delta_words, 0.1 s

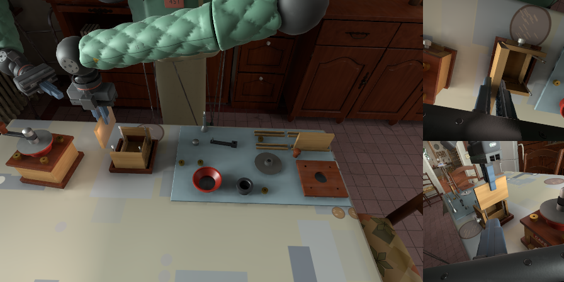R -478 532 654, 84 22 -50, -52 0 -86, 0. L -305 537 548, 0 100 1, 100 0 -3, 9. Base. Camera 716, 2 75 66, 100 -3 0

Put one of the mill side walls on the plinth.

R right 1 open 1 L left 2 down 41 tipaway 0 close 9 B500500500
